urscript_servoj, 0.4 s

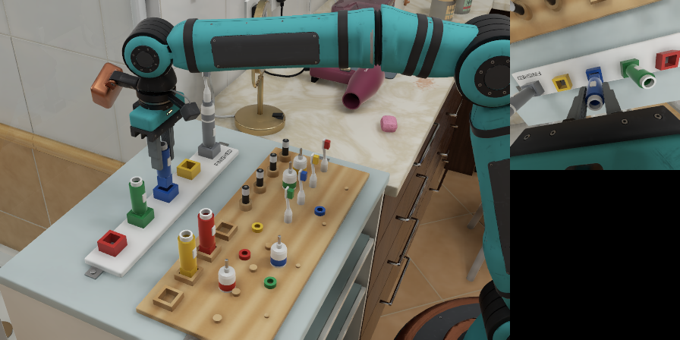R joints -31 13 83 0 83 19, 690 382 92, 0 0 -100, -21 98 0, 27. Camera -32 1012 735, 51 -64 -58, -78 -63 1
servoj([-0.5455, 0.2355, 1.4467, 0.0003, 1.4561, 0.3301])
rq_move(192)

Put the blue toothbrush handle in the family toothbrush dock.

servoj([-0.5437, 0.2362, 1.4578, 0.0006, 1.4448, 0.3285])
rq_move(254)
